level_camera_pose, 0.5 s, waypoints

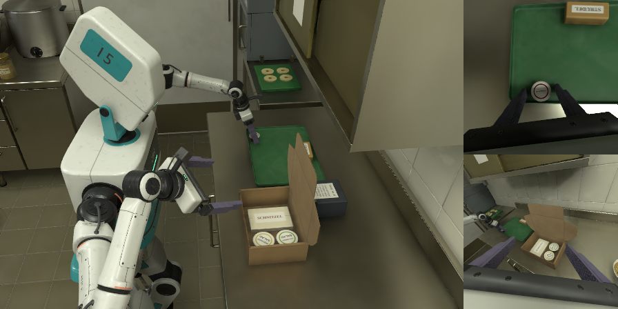R -26 681 763, 61 52 60, 52 31 -80, 128. L 98 1040 1486, 32 95 7, 21 0 -98, 72. Base. Camera 1916, 0 61 79, 100 0 0
R493670441561552560552531420128 L524760622532595507521500402072 B500500500

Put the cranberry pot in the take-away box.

L525761622532594507521500402033
